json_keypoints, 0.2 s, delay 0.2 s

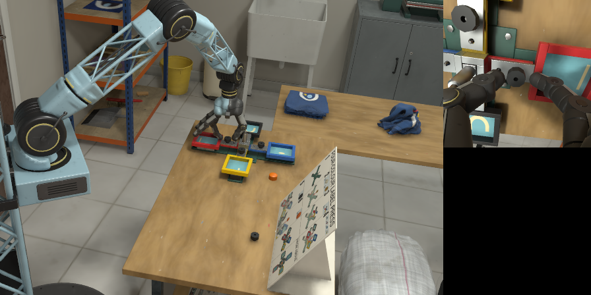R 776 218 75, 3 -2 -100, -87 49 -4, 34, tips 0 -29 176, 30 124 157, 0 28 178, -30 124 157. Base. Camera -28 -1409 1117, 37 77 -52, 92 -39 7
{"arm": {"points": [772.2, 221.0, 194.9, 799.3, 204.9, 76.0, 752.9, 231.4, 73.9], "thumb": [0.0, -29.2, 175.6], "index": [30.3, 124.5, 157.1], "middle": [0.0, 27.6, 178.3], "ring": [-30.3, 124.2, 157.2]}, "base": [0.0, 0.0, 0.000]}

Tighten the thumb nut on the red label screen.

{"arm": {"points": [772.3, 219.8, 194.7, 800.2, 206.2, 75.8, 752.4, 228.6, 73.8], "thumb": [0.0, -28.5, 175.6], "index": [30.3, 124.1, 157.7], "middle": [0.0, 25.6, 178.4], "ring": [-30.3, 123.9, 157.6]}}
